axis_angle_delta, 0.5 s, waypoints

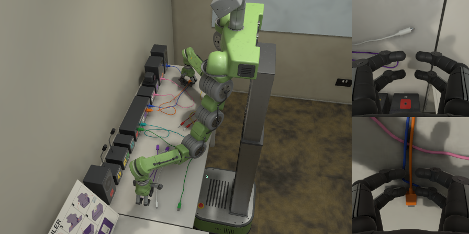R 357 -464 853, 2 7 -100, 98 -21 0, 14, tips 18 -15 131, 18 15 131, -18 15 130, -18 -15 130. L 350 526 925, 0 0 -100, 0 100 0, 14, tips 19 15 130, 18 -15 130, -18 -16 130, -18 15 130. Base. Camera -31 1261 2249, 20 -69 -70, -97 -24 -4

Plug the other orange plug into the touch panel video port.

right position: 0.0 0.0 0.0; gripper: 0.1; thumb: 0.0 0.7 0.0; index: 0.0 -0.7 0.0; middle: 0.0 -0.7 0.0; ring: 0.0 0.7 0.0
left position: 0.0 0.0 0.0; gripper: 1.4; thumb: 0.0 0.0 0.0; index: 0.0 -0.1 0.0; middle: 0.0 0.0 0.0; ring: 0.0 0.1 0.0
base: 0.0 0.0 0.0
